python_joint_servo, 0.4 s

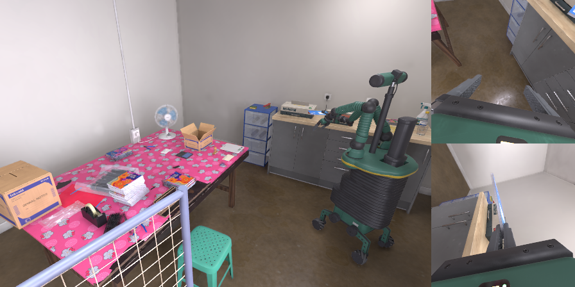R joints -27 26 -30 125 -3 -58 -76, 672 -187 1085, 100 3 0, 0 0 100, 6. L joints -2 -9 2 126 1 27 -1, 488 159 1043, 57 -4 -82, -8 -100 -1, 110. Torso joints 556. Base. Camera -982 2033 1865, 81 -41 -41, -45 -89 0
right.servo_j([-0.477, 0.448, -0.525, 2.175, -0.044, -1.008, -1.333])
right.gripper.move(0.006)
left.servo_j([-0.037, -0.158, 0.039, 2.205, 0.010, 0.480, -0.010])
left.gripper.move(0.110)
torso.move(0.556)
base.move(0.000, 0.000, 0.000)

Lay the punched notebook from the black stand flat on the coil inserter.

right.servo_j([-0.486, 0.454, -0.523, 2.170, -0.027, -1.009, -1.342])
right.gripper.move(0.000)
left.servo_j([-0.040, -0.154, 0.023, 2.206, 0.031, 0.476, -0.038])
base.move(-0.021, -0.026, -0.084)
